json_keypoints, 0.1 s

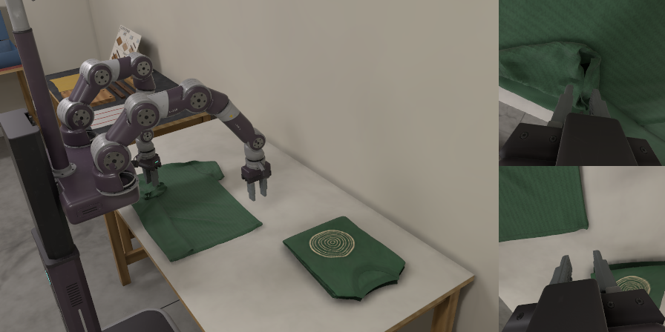R 522 -261 159, 1 0 -100, 100 0 1, 37. L 298 211 69, -1 0 -100, 39 -92 0, 30. Base. Camera -257 -1529 1137, 44 74 -50, 84 -54 -6
{"right": {"points": [521.8, -261.1, 279.1, 493.7, -261.3, 158.9, 551.2, -261.2, 159.2]}, "left": {"points": [299.1, 210.8, 189.4, 307.6, 187.9, 69.3, 288.4, 233.6, 69.5]}, "base": [0.0, 0.0, 0.000]}

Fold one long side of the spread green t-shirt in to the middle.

{"right": {"points": [522.2, -260.9, 279.0, 494.0, -261.1, 158.9, 551.5, -261.1, 159.1]}, "left": {"points": [299.2, 210.5, 166.7, 307.6, 187.6, 46.6, 288.5, 233.3, 46.7]}, "base": [-0.1, 0.0, 0.000]}
